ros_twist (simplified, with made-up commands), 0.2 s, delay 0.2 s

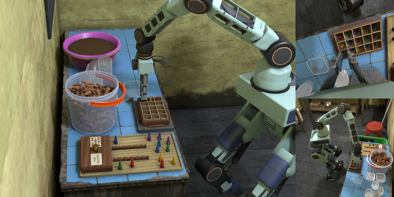R 362 -394 82, 0 0 -100, 37 93 0, 20. Base. Camera 1174 1014 1109, -43 -72 -54, -87 49 3

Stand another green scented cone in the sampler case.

twist: {linear: {x: 0.042, y: 0.228, z: 0.004}, angular: {x: 0.00, y: 0.00, z: 0.00}}
gripper: {position: 0.020}
cmd_vel: {linear: {x: 0.000, y: 0.000}, angular: {z: 0.00}}
